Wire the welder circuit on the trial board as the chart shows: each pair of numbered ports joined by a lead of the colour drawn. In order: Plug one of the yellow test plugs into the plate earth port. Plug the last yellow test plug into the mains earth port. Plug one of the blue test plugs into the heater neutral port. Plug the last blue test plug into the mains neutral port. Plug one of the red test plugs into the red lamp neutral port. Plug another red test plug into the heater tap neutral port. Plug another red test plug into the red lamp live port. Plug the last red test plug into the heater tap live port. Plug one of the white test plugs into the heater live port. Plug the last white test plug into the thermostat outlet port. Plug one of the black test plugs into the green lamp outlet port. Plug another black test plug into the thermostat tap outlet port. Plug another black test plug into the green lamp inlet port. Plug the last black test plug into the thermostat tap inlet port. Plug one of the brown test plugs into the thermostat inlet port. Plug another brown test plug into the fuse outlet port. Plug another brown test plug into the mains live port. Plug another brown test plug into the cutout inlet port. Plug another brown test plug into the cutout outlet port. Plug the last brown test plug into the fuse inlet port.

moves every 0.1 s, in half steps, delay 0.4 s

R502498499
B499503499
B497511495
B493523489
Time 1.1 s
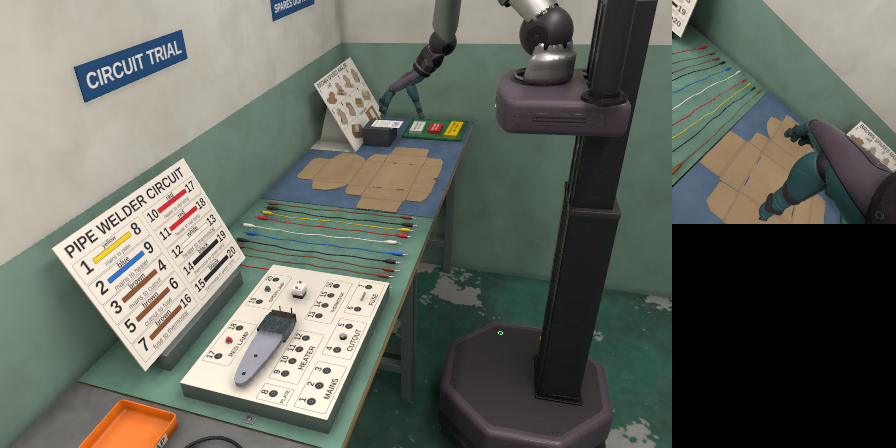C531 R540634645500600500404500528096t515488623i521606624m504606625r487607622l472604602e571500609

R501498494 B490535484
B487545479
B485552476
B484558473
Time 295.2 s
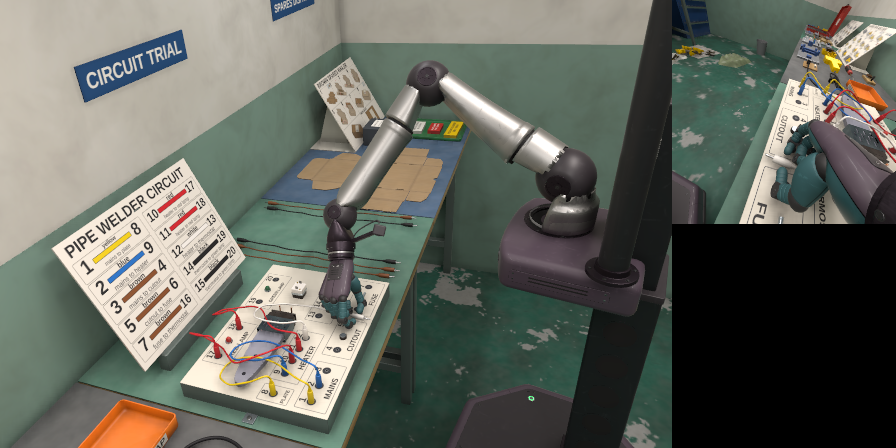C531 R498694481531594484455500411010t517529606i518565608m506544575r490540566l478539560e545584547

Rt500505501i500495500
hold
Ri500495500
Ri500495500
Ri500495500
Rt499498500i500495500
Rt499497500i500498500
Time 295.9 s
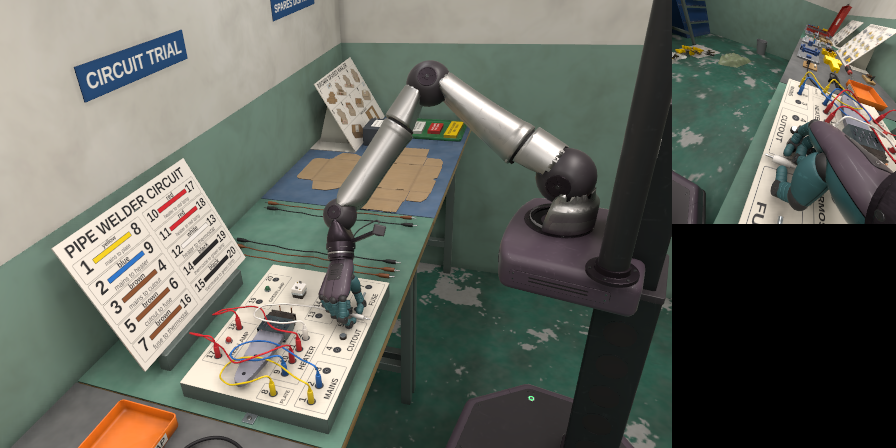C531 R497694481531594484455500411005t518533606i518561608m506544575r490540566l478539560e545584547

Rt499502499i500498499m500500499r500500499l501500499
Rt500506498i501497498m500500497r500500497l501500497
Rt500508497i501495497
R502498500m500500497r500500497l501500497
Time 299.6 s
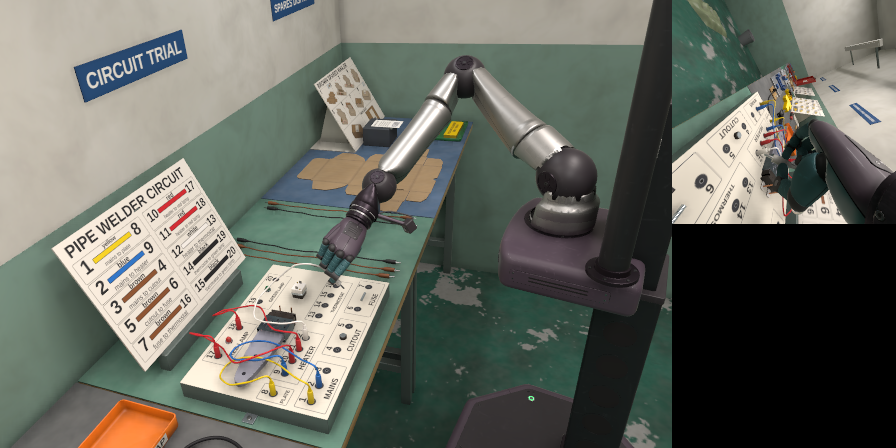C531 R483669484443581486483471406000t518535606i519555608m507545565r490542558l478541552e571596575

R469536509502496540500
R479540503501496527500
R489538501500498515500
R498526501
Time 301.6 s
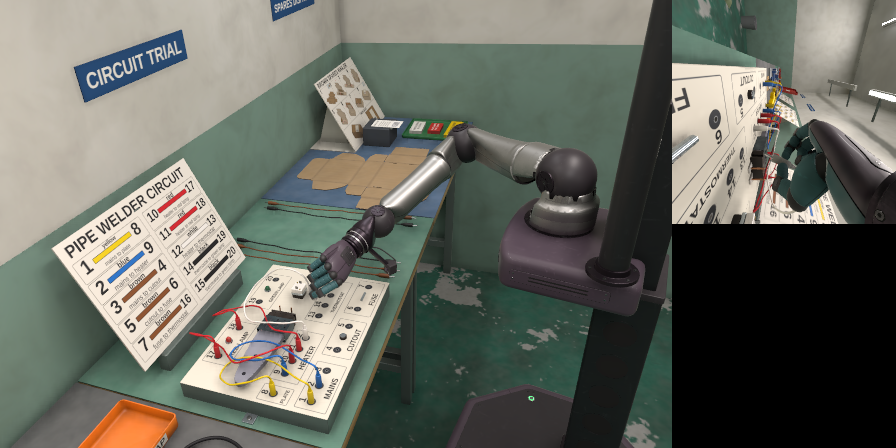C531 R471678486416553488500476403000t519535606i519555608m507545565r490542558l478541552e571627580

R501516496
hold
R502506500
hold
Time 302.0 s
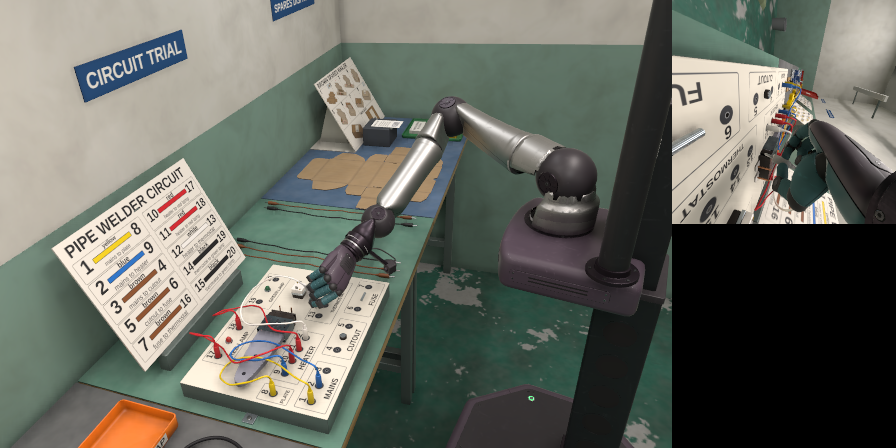C531 R471681484416554498500496400000t519535606i519555608m507545565r490542558l478541552e561610573

hold
hold
R504498501
R503498503
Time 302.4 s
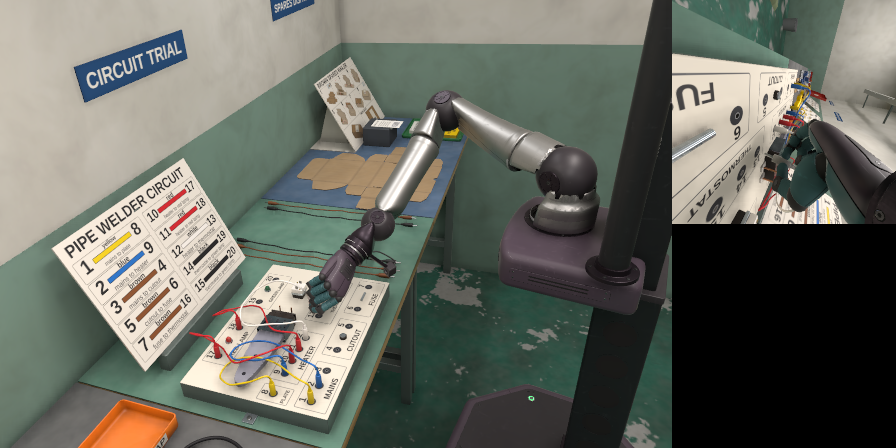C531 R471683484416555500500500400000t519535606i519555608m507545565r490542558l478541552e560609573

R505502503
R506506501
R506508501
R506508501
R506508501
R506508500
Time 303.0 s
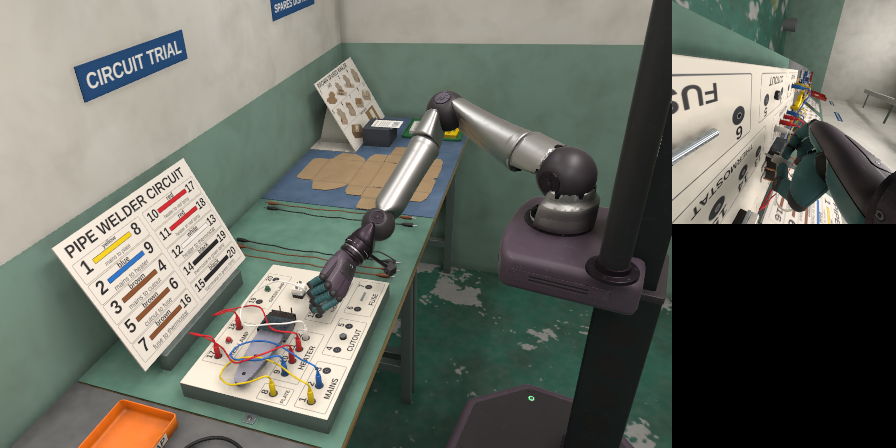C531 R471683485416555500500500400000t519535606i519555608m507545565r490542558l478541552e560610573

R506506500
R506504500
R506502501
hold
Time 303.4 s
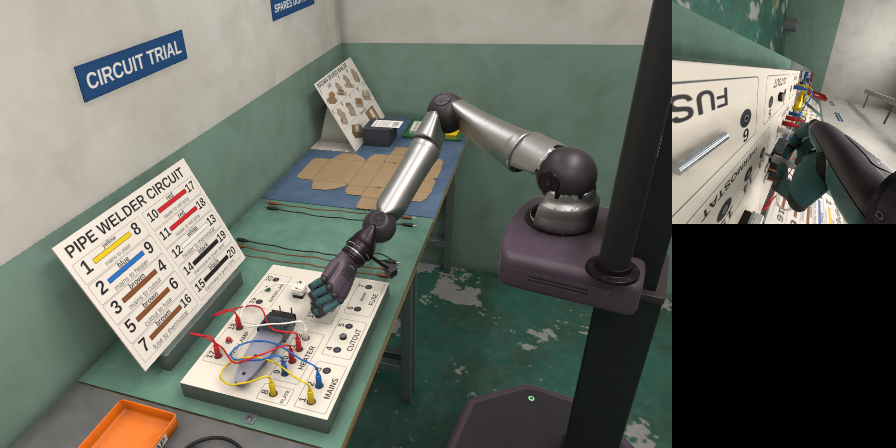C531 R472685485416555500500500400000t519535606i519555608m507545565r490542558l478541552e561611573

R508502502
R512502501
R515502500
R516502500t501505498i501495498m500500499r500500499
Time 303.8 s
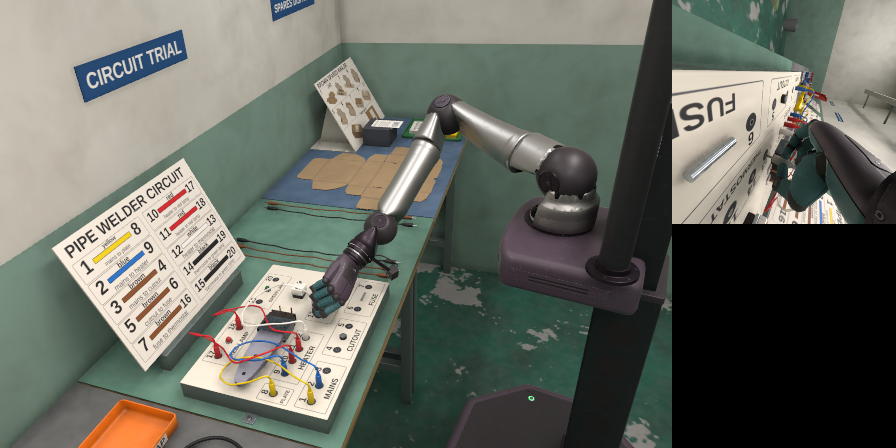C531 R473686485416555500500500400000t519535606i519555608m507545565r490542558l478541552e561612574

Rt501506497i501494497l500501499
R510502500t501507497i501493496r500501499
R506502501t501508497i501492496m500500499r500501499
R503504503t501509496i501491495
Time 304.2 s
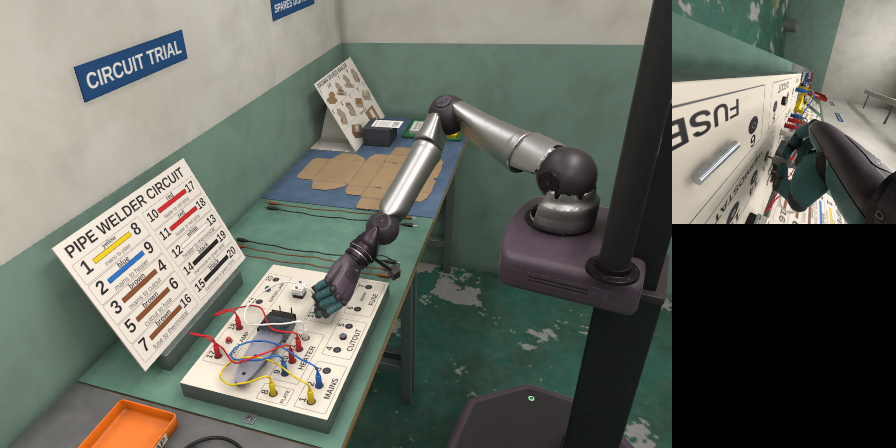C531 R474686485416555500500500400000t518535606i519555608m507545565r490542558l478541552e562612574

R500504502500500490500i502491495
R496506499501500480500t502508496
R497504497501500471500
R499504496500500467500
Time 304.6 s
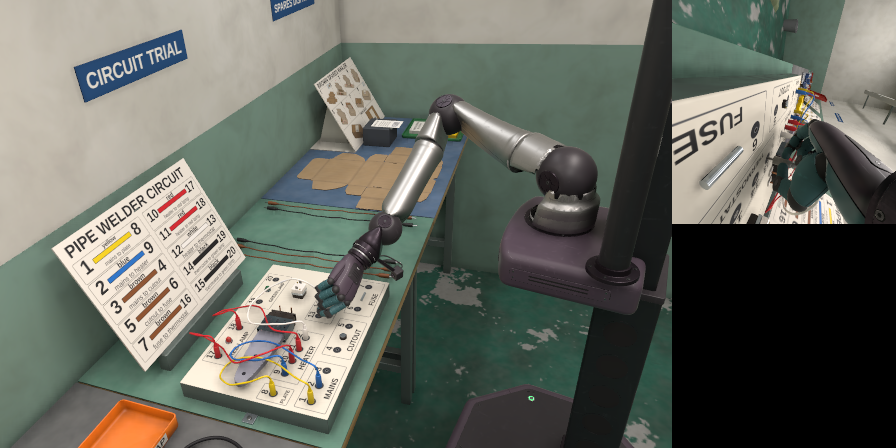C531 R475686485416555500500500400000t518535606i519556608m507545563r490543556l478542551e562612575

R500502498499500465500
R502500500500500465500t500508496i501491495
R503500503500500475500t500509496i501490495
hold
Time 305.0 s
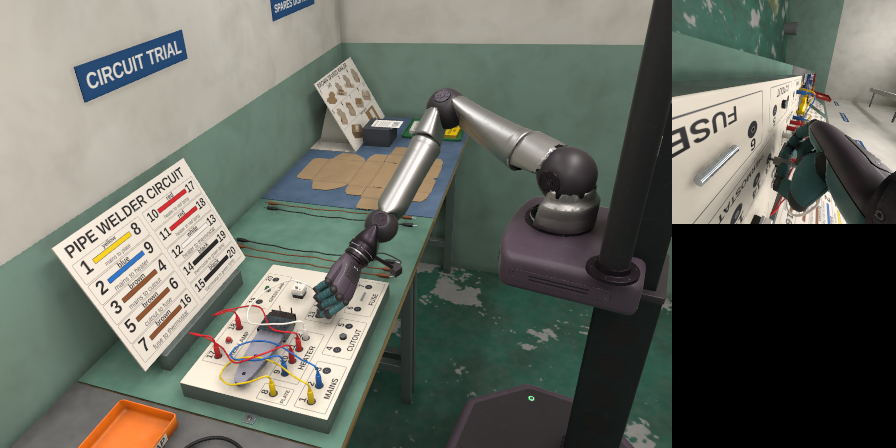C531 R475688485423563500500500400000t518535606i519556608m507545563r490543556l478542551e558603570

hold
Ri502490494
R502500500
hold
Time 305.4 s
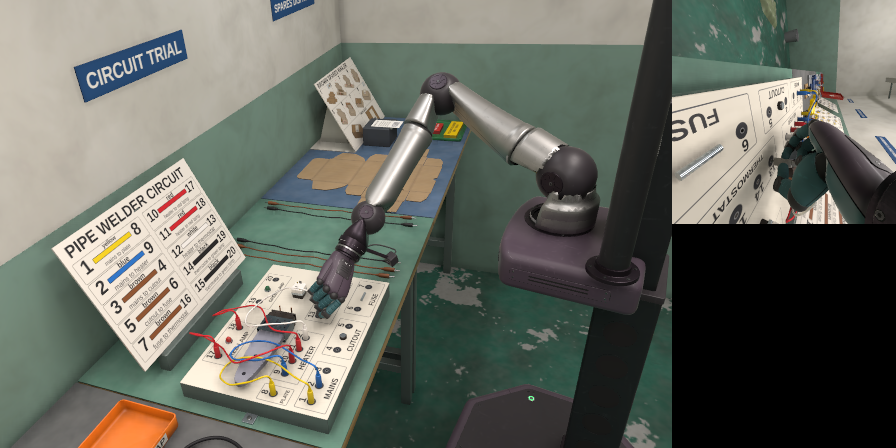C531 R475688485435576500500500400000t517535606i518556609m507545563r490543556l478542551e555594564

Rt501508496i502491495m500500501
Rt501502499i501499497m500499505r500498504l500499501
R502498500t501495501i500507499m500501507r500496505l501498504
Rt501493500i499510499m500499509r500498505l501498505
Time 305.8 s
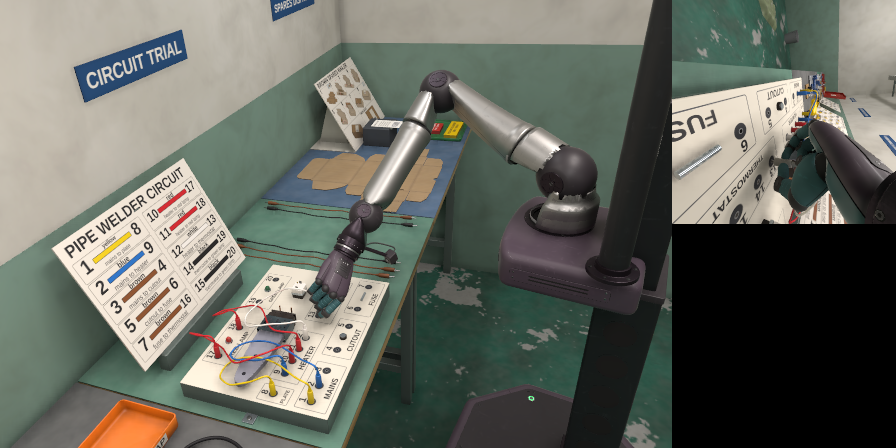C531 R475688485436576500500500400000t517535607i518556609m507545563r490543556l478542551e555594564

Rt500492501i498509500m500499507r500499504
Rt500496500i499504500r500500504
Rm499500503r500500504l500500502
Rr500500505
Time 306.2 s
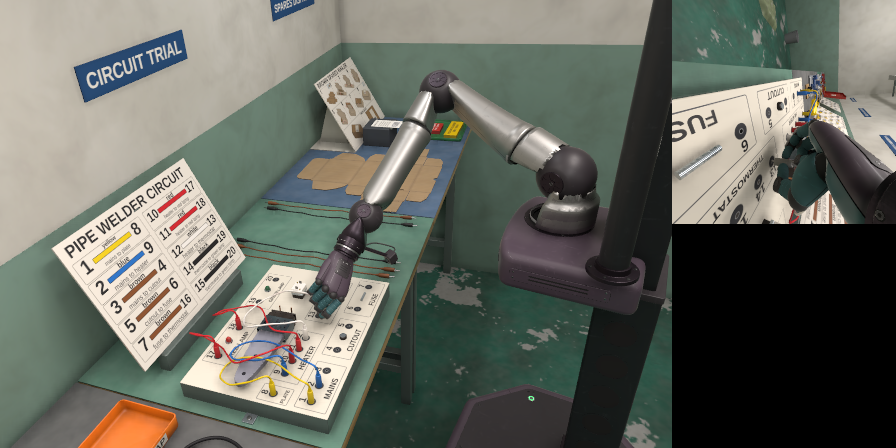C531 R475688485436576500500500400006t518532607i519562608m507544570r490540561l479540555e555594564

Rr500501505l500500502
hold
R502498500500500492500r499501502
R500494500500500475500m500501500l500499501
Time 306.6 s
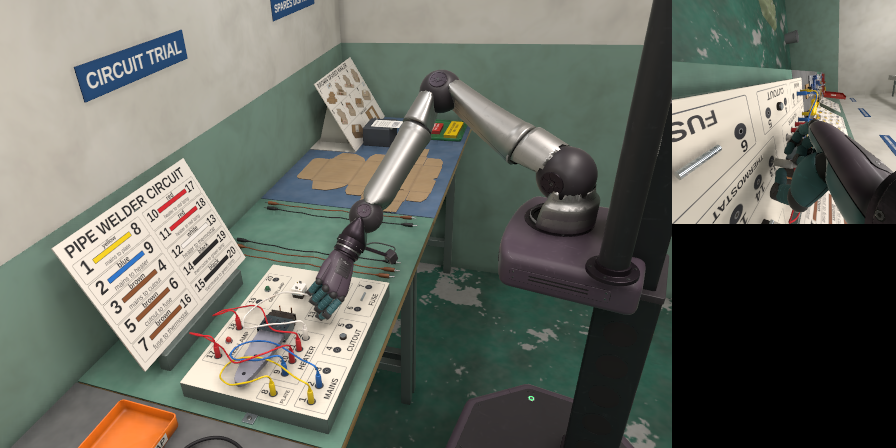C531 R475688485435576500500500400012t518528607i518566608m506543575r490540566l479540558e555594564

R498488500499500463500
R497484497501500455500
R495484497499500452500r500501500
R495484497500500451500r500500499e466454423
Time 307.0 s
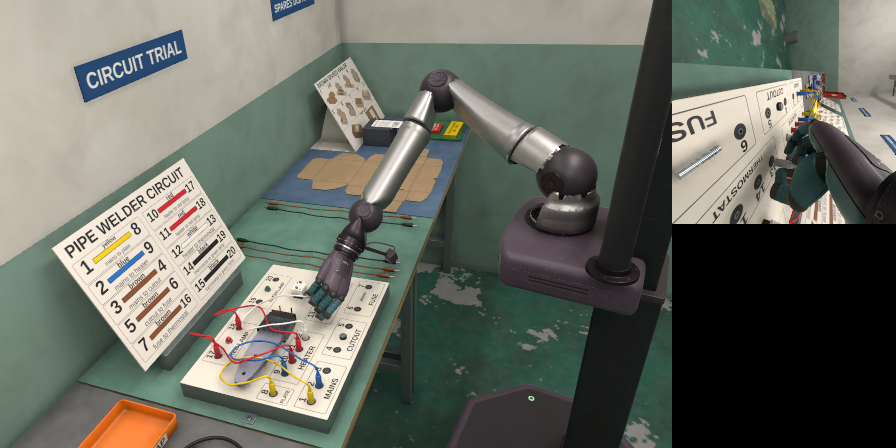C531 R476688485439579500500499400012t518528607i518566608m506543575r490540569l479540559e554592562

R496484499500500451500r500500499
R496484499500500451500m501500500r500500499
R496484499500500451500r501500498
R494486499500500451500
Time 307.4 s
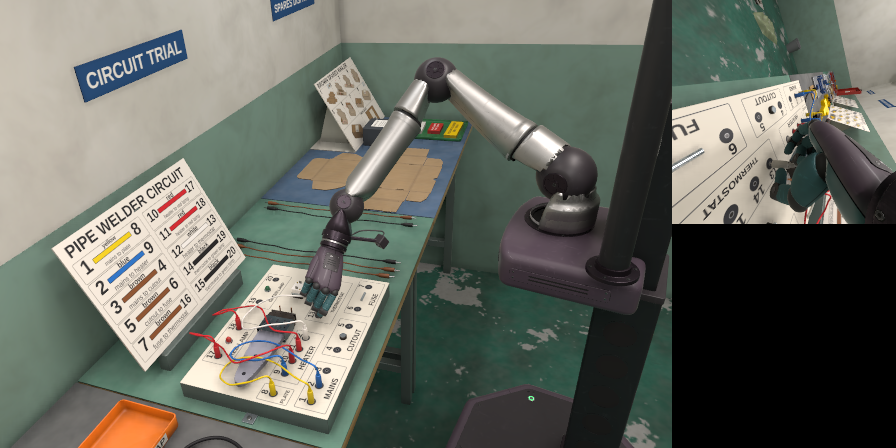C531 R476687484462592499500499400012t518528607i518566608m506544575r490541568l478539560e549583551

R496488499502500459500m500500499
hold
hold
hold
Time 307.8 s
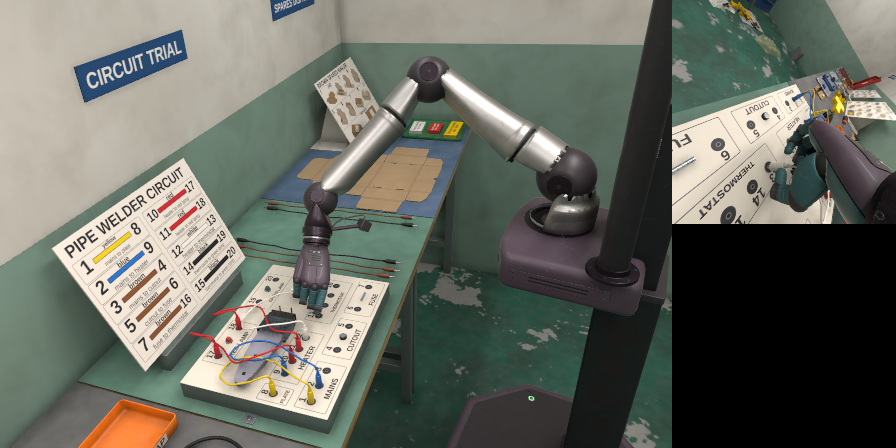C531 R476685484489599499499499400012t518528607i518566608m507544575r490541567l478539560e543581541

hold
hold
R499500504t500505499i501495500
R499500506
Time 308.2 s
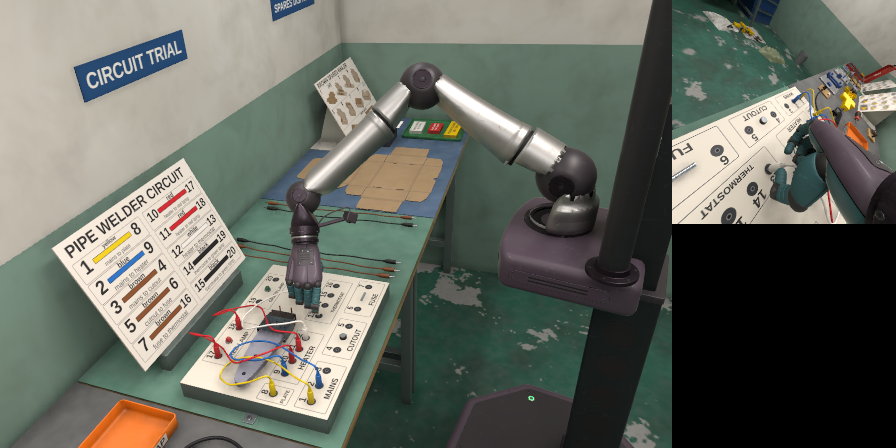C531 R476684484500600500499500400012t518528607i518566608m507544574r491541566l478539560e540582538

R499500506t500504500i501495500
Rt500502500i500495500
Ri500495500
Rt500502500i500495500
Rt500503500i501495500
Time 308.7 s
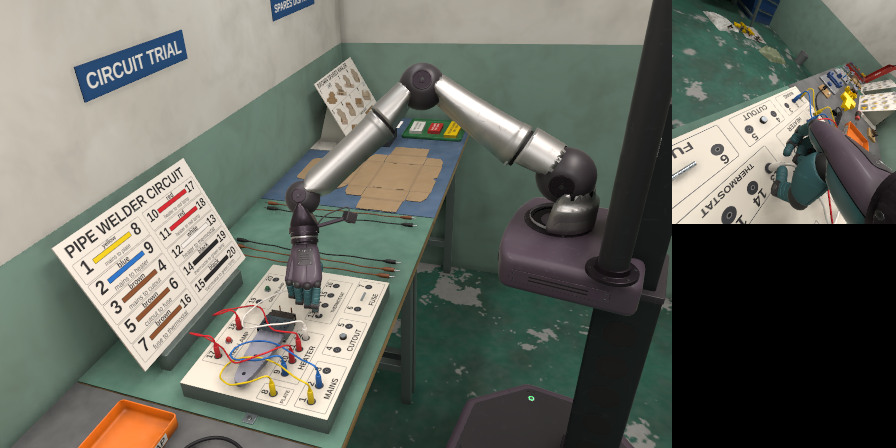C531 R475684485500600500499500400005t518532606i519561608m507544574r491541566l478539560e540583538

Rt500504500i501495500
R506500501i501495500
R510502500t500499500i500499500
R512508503t500504498i500495497m500500499r499500499l501500499
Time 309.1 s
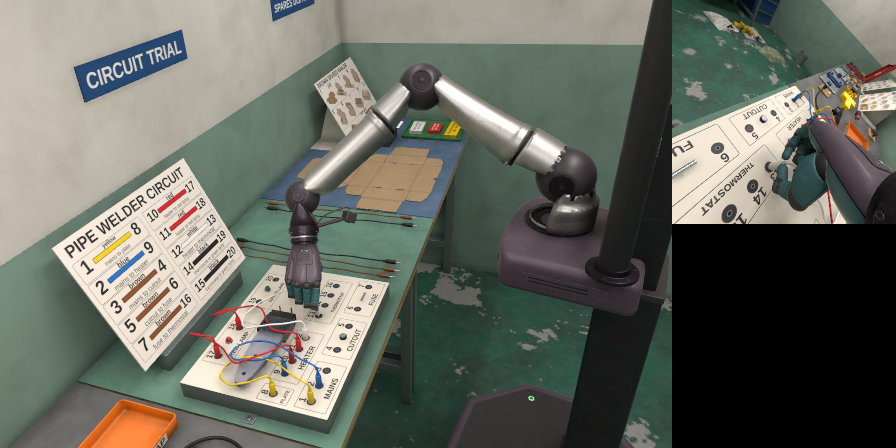C531 R475684485500600500499500400000t518535606i519555608m507544574r491541566l478539560e540583538

R510512502t501510495i502490494m500500497r499500497l501500497
R504514501t502513493i503488492m500500497
R498516500m500500497r500500497l501500497
R499514498m500500497r500500497l501501497
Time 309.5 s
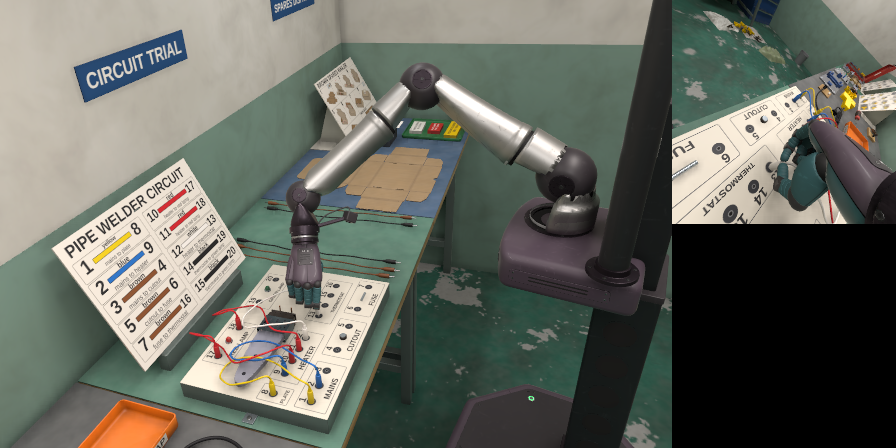C531 R476685485500600500499500400000t518535606i519553608m507544574r490541566l479539559e540583538

R503514497m500500497
R509514498m500500497r500500497l500500498
R512514501m500500497l500500498
R511514505m500500497r500501497l500500498
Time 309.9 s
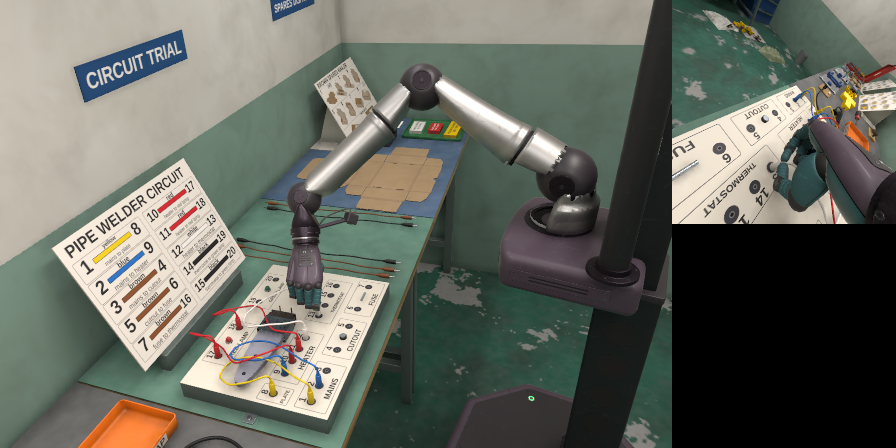C531 R475685485499600500499500400000t518535606i519552608m507544570r490540562l479539555e540584538

R508514508
R504510509m500500497r500501498l500501499
R500510506
R501510504
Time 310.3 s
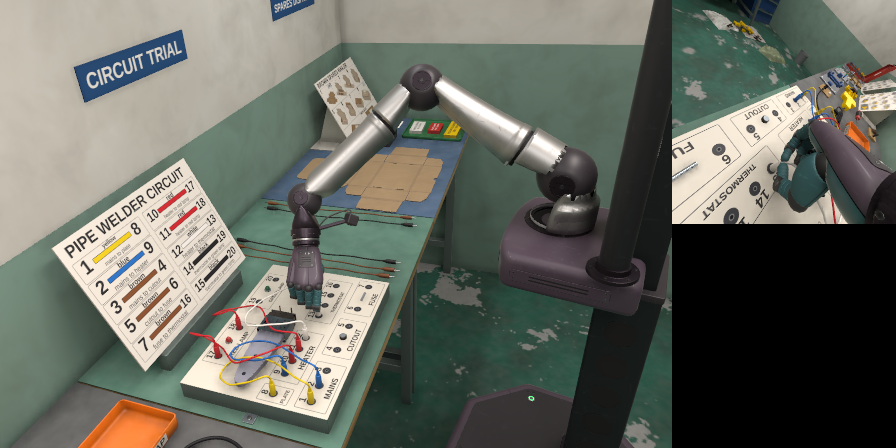C531 R476686484499600500499500400000t518535606i519552608m507545566r490540559l479540553e540584538

R502510500r500501499l500501499
hold
hold
Rm500501499r499501499
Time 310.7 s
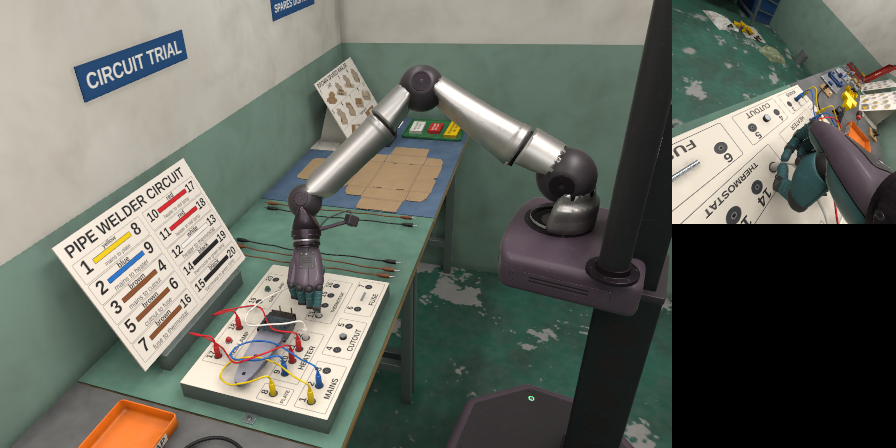C531 R476686485499600500499500400000t518535606i519552608m507545564r490541557l478541552e540584539

hold
hold
R503506503t500512494i502490493m500499501
R503502503t500505498i501498497m499500502r500499503l500499501
R503500503t499497501i499509500m499499506r500499504l501498506
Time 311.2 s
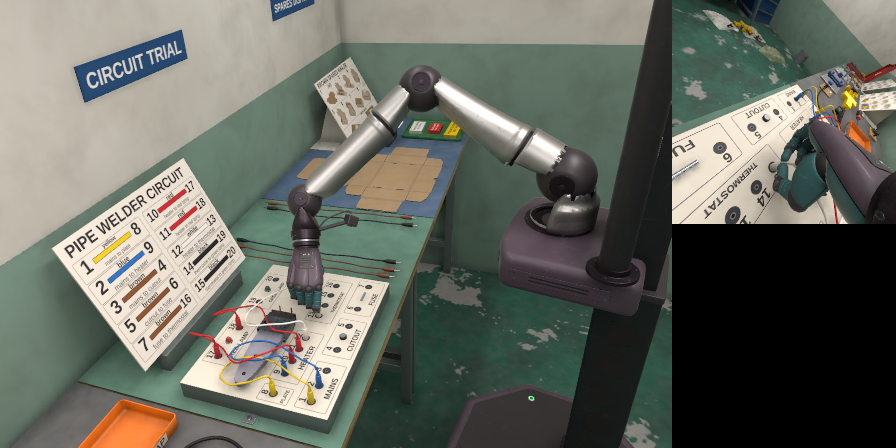C531 R476687485499600500499500400000t518535606i519552608m507546563r489543556l478542551e540584539

Rt499493501i498513501m500497509r501498508l501497506
Rt499491501i498513501m500498510l501499506
R504496499t500495500i499506500m500500509r500499505
R504488499m500502507l500500502
R504476499i500499500
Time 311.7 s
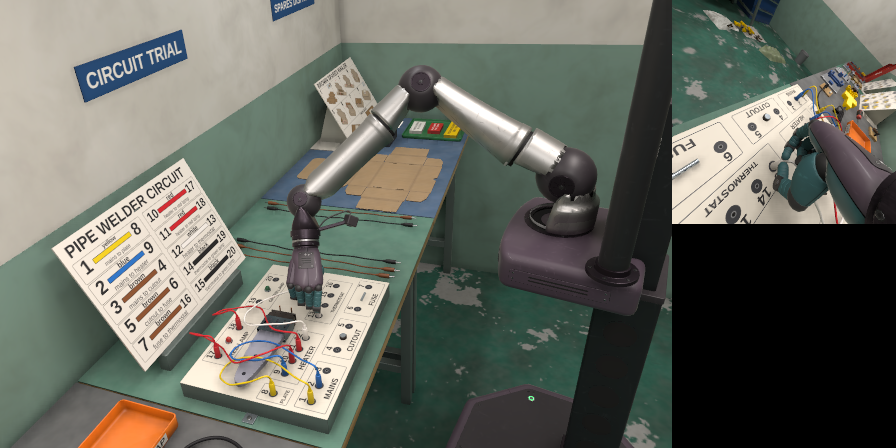C531 R476687485500600500499500400004t518533606i518560607m506543568r490541561l479539556e540584539

R504458499l500500501
R502442499
R500430498m500500499
R500428498m500500498
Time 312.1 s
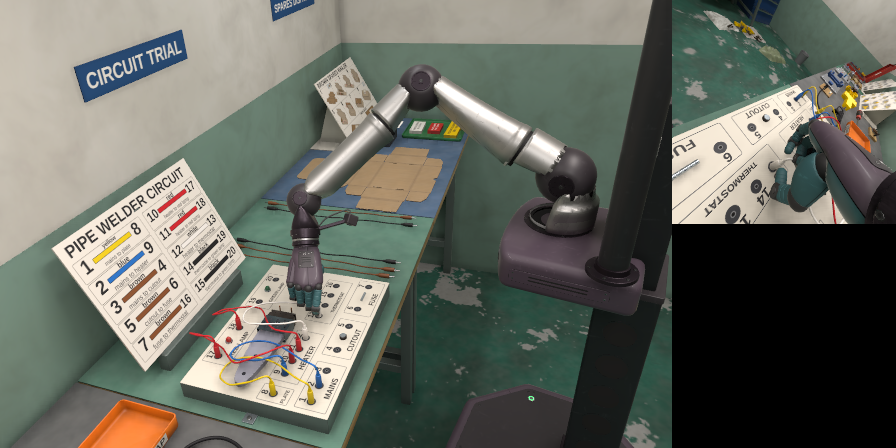C531 R476685485500600500499500400012t518528606i518566608m506544577r490540566l478539559e540583539

R500438498
R502452499m500500498
R502470500
hold
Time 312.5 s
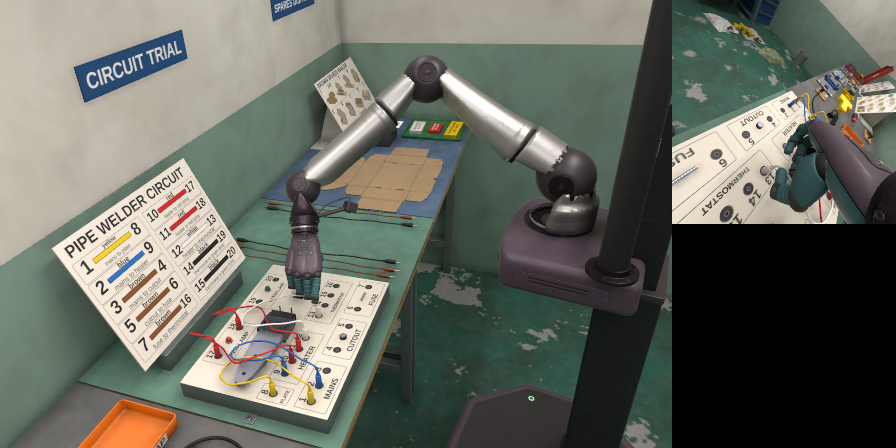C531 R476675484500600500499500400012t518528606i518566608m506544577r490540566l478539560e543577538

hold
hold
hold
R512498519499502498500t500505500i501495500
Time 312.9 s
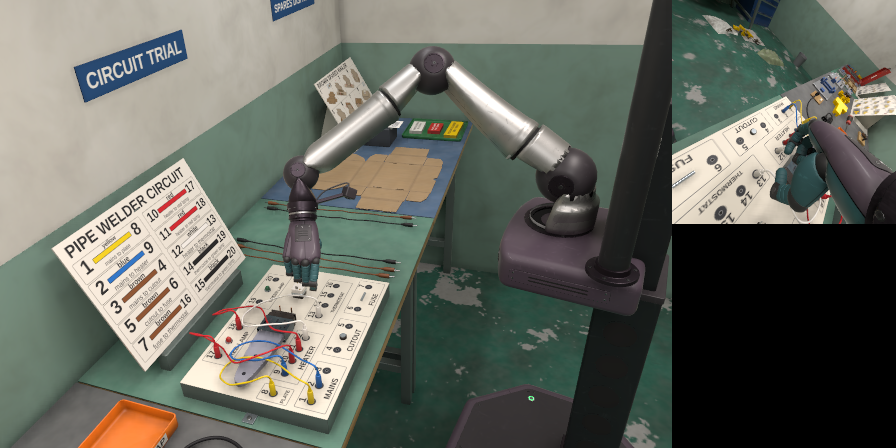C531 R476669484500600500499500400012t518528606i518566608m506544575r490540566l478539560e545574537

R525496541499506496500
R542494572498512493500i501495500
R555492594498516493500i500495500
R561492610498520491500t500501500i500495500
R564492615498520491500t500502500i500497500
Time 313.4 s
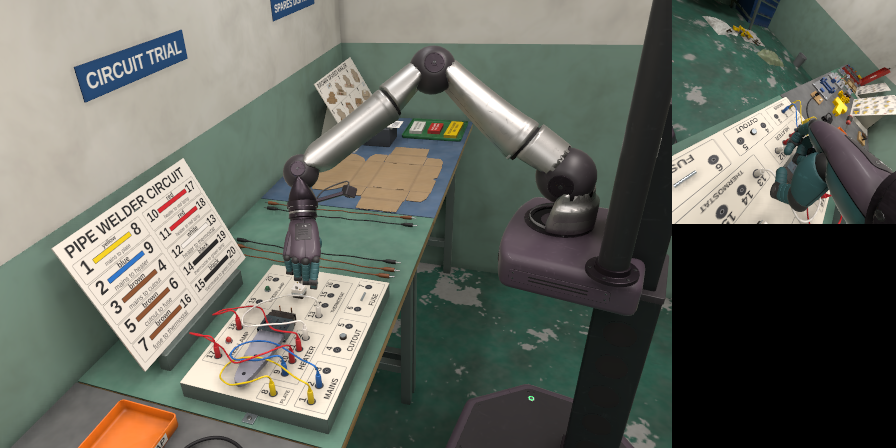C531 R477669487501600500498500400007t518531606i518562608m506544575r490540566l478539560e547574538

R564492615498520491500t500503500
R566494615499520489500t500504500
R566494617499520489500t500500499i500498499m500500499e560478533
R566494617499520489500t500504497i501494497m500500497r500500498l501500498
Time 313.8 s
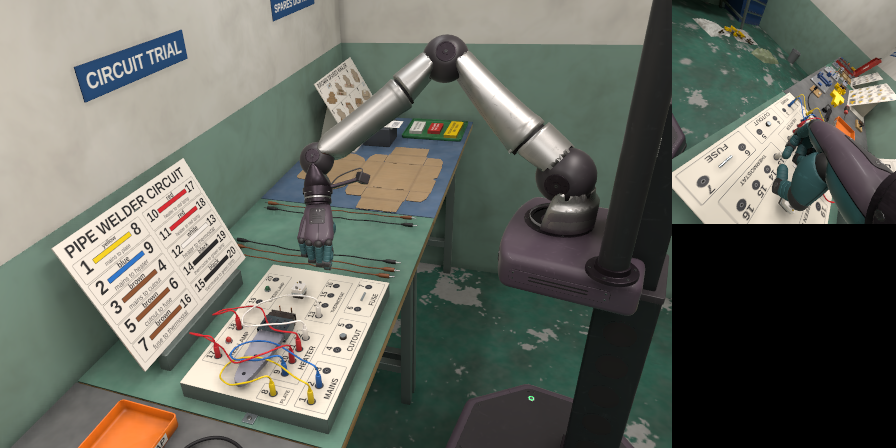C531 R486668503505600498488499401001t518534606i519557608m506544575r490540566l478539560e556570547

R566494617499520489500t500500499i500498499m500500499r501500500l501500500
R565500613498520491500t501505498i501496498m500500498r500500498l500500498
R562516608498518491500t499500502i499503502m500500502r500500501l500500501
R558536599500516492500
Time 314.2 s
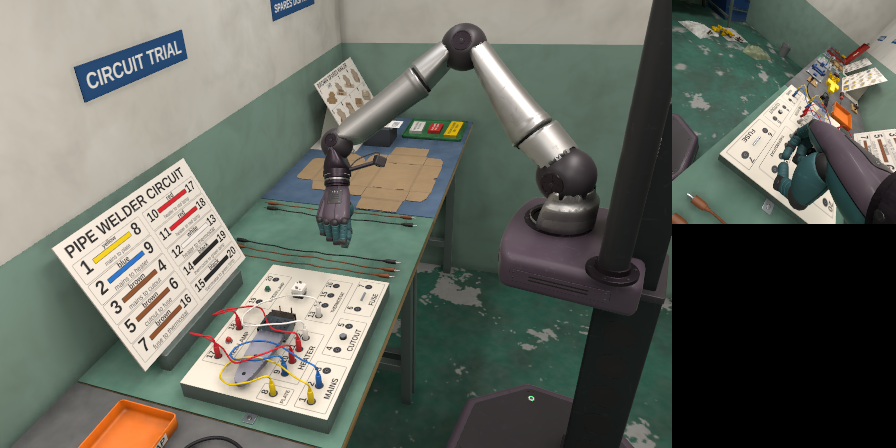C531 R497667523510599496476499403000t518537605i519554607m507544573r490540566l479539559e567566553

R549562578500512494500t499499502
R537582557
R526594537500504498500
R521598524
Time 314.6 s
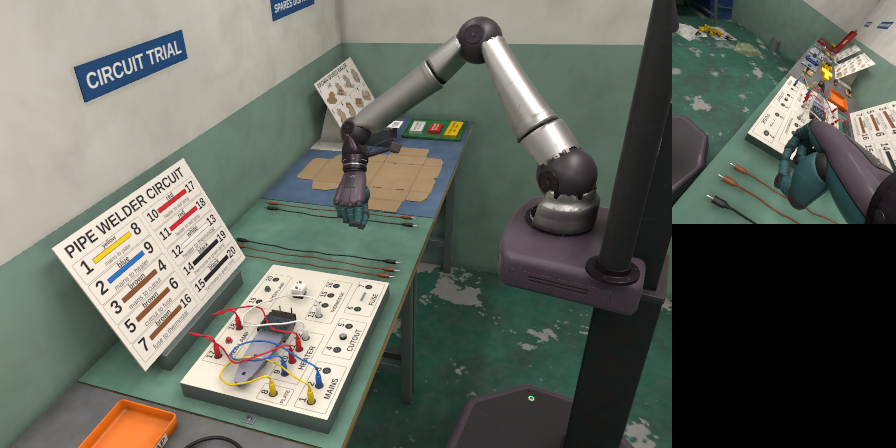C531 R507669541514599494466499406000t517538606i519555608m507544574r490540566l479539559e575566559

R515586516
R512568509
R509542506
hold
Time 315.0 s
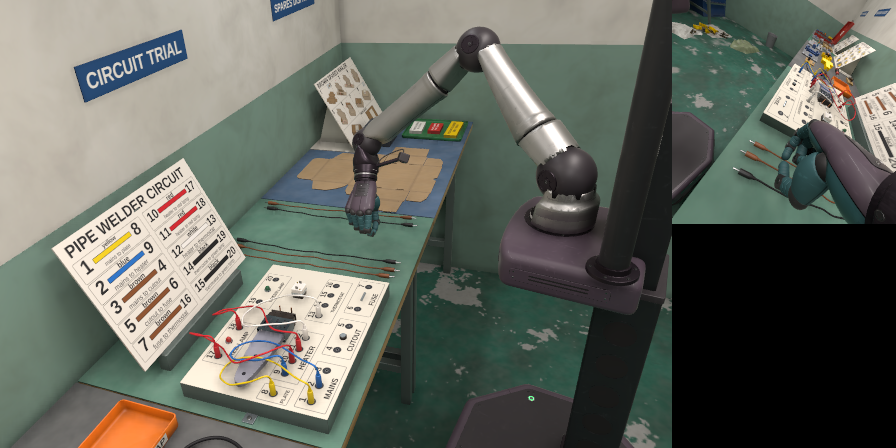C531 R512683549516598493463499407000t517538607i519556608m507544575r490540566l479539560e574574565

hold
hold
hold
R500508500500498500500
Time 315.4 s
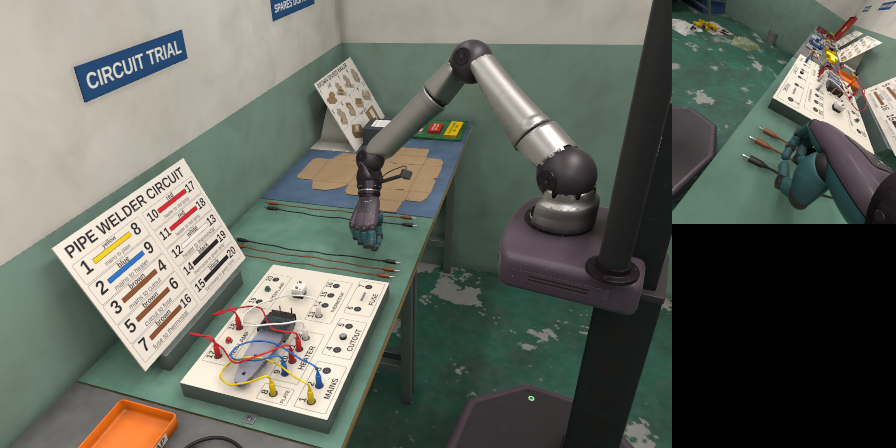C531 R514692550516598493463500407000t517538607i519556608m507544575r490540566l479539560e573580568

R502522500
R502538500500496500500
R504548501500496500500
R509544498
R514534495
R525520492
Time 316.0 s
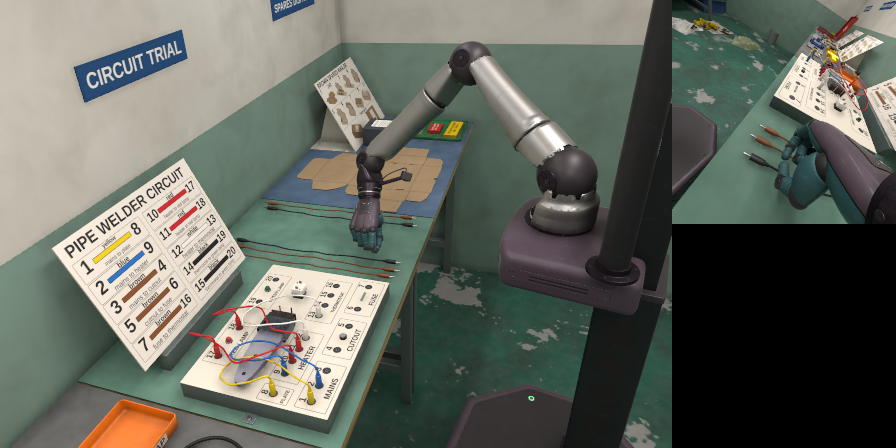C531 R514695550516598493463500407000t517538607i519556608m507544575r490540566l479539560e572582569

R534510488
R543502484
R546498483
R546498483
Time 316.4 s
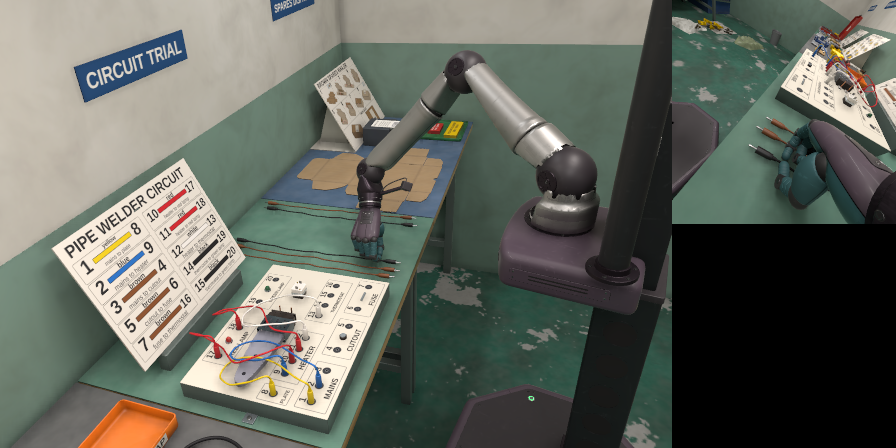C531 R515702550517598493465500406000t517538607i519556608m507544575r490540566l479539560e571586571

R544500482
R539500485
R532498489
R520498493
